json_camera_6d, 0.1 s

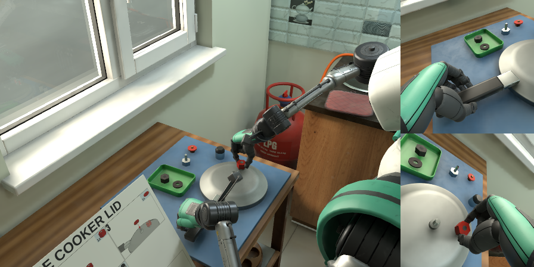R 131 89 1200, 3 83 56, -68 -39 62, 11, tips 15 28 124, 15 63 125, 6 45 62, -10 43 56, -22 42 51. L 4 234 1034, 22 55 81, 84 32 -44, 26, tips 14 -25 124, 22 -66 126, 4 -66 125, -13 -65 122, -28 -64 109. Base. Camera 819, -3 -83 -56
{"right": {"position": [0.131, 0.089, 1.200], "rotation": [-0.729, 0.402, -0.553, -0.683, -0.391, 0.616], "gripper": 0.011, "thumb": [0.015, 0.028, 0.124], "index": [0.015, 0.063, 0.125], "middle": [0.006, 0.045, 0.062], "ring": [-0.010, 0.043, 0.056], "little": [-0.022, 0.042, 0.051]}, "left": {"position": [0.004, 0.234, 1.034], "rotation": [0.497, -0.774, 0.392, 0.841, 0.318, -0.439], "gripper": 0.026, "thumb": [0.014, -0.025, 0.124], "index": [0.022, -0.066, 0.126], "middle": [0.004, -0.066, 0.125], "ring": [-0.013, -0.065, 0.122], "little": [-0.028, -0.064, 0.109]}, "base": [0.000, 0.000, 0.000]}

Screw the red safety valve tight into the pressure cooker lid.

{"right": {"position": [0.130, 0.090, 1.198], "rotation": [-0.837, 0.328, -0.438, -0.546, -0.454, 0.704], "gripper": 0.000, "thumb": [0.021, 0.055, 0.114], "index": [0.019, 0.038, 0.115], "middle": [0.006, 0.044, 0.063], "ring": [-0.011, 0.042, 0.056], "little": [-0.022, 0.042, 0.051]}, "left": {"position": [0.005, 0.234, 1.035], "rotation": [0.500, -0.774, 0.388, 0.839, 0.320, -0.441], "gripper": 0.011, "thumb": [0.013, -0.056, 0.112], "index": [0.021, -0.049, 0.121], "middle": [0.005, -0.057, 0.122], "ring": [-0.013, -0.062, 0.121], "little": [-0.027, -0.062, 0.109]}, "base": [0.000, 0.000, 0.000]}
